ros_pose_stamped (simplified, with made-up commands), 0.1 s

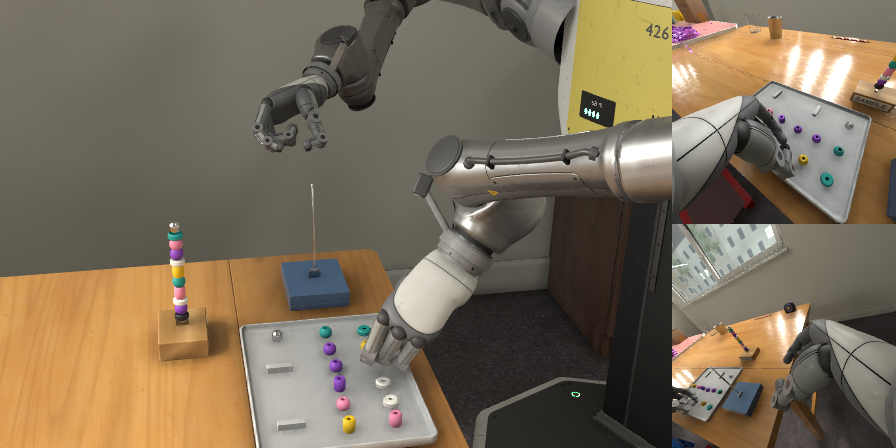R 472 -322 140, 33 78 -53, 92 -39 0, 15, tips 16 29 122, 18 73 123, 7 47 80, -11 44 71. L 584 53 24, 14 -47 -87, -87 -47 12, 2, tips 17 -37 123, 19 -64 124, 7 -47 75, -11 -43 67. Base. Camera 1131 807 617, -50 -76 -42, -84 55 0
right_pose: {position: {x: 0.4717, y: -0.3215, z: 0.1396}, orientation: {x: -0.729, y: -0.485, z: -0.402, w: 0.269}}
right_gripper: {position: 0.0152}
right_thumb: {thumb_x: 0.0161, thumb_y: 0.0286, thumb_z: 0.1219}
right_index: {index_x: 0.0179, index_y: 0.0729, index_z: 0.1231}
right_middle: {middle_x: 0.0066, middle_y: 0.0471, middle_z: 0.0802}
right_ring: {ring_x: -0.0109, ring_y: 0.0435, ring_z: 0.0711}
left_pose: {position: {x: 0.5840, y: 0.0533, z: 0.0236}, orientation: {x: 0.838, y: -0.483, z: 0.182, w: 0.176}}
left_gripper: {position: 0.0023}
left_thumb: {thumb_x: 0.0173, thumb_y: -0.0366, thumb_z: 0.1228}
left_index: {index_x: 0.0186, index_y: -0.0636, index_z: 0.1235}
left_middle: {middle_x: 0.0072, middle_y: -0.0467, middle_z: 0.0748}
left_ring: {ring_x: -0.0110, ring_y: -0.0434, ring_z: 0.0669}
base: {forward: 0.0000, left: 0.0000, turn_left: 0.000}

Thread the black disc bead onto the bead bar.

right_pose: {position: {x: 0.4714, y: -0.3217, z: 0.1397}, orientation: {x: -0.729, y: -0.485, z: -0.402, w: 0.269}}
right_gripper: {position: 0.0153}
right_thumb: {thumb_x: 0.0159, thumb_y: 0.0284, thumb_z: 0.1219}
right_index: {index_x: 0.0178, index_y: 0.0730, index_z: 0.1231}
right_middle: {middle_x: 0.0066, middle_y: 0.0472, middle_z: 0.0803}
right_ring: {ring_x: -0.0109, ring_y: 0.0435, ring_z: 0.0712}
left_pose: {position: {x: 0.5788, y: 0.0317, z: 0.0626}, orientation: {x: 0.833, y: -0.490, z: 0.184, w: 0.178}}
left_gripper: {position: 0.0000}
left_thumb: {thumb_x: 0.0173, thumb_y: -0.0410, thumb_z: 0.1214}
left_index: {index_x: 0.0187, index_y: -0.0615, index_z: 0.1232}
left_middle: {middle_x: 0.0072, middle_y: -0.0467, middle_z: 0.0734}
left_ring: {ring_x: -0.0110, ring_y: -0.0444, ring_z: 0.0645}
